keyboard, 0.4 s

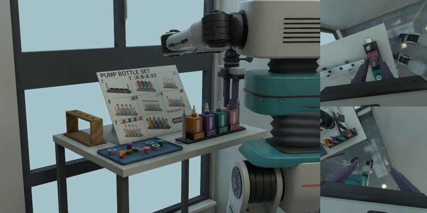R 575 44 1566, 0 100 0, 99 0 12, 128. L 296 354 1696, 0 100 0, 48 0 -88, 39. Base. Camera 465, 0 21 98, 100 0 0

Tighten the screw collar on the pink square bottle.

L> q1 x39
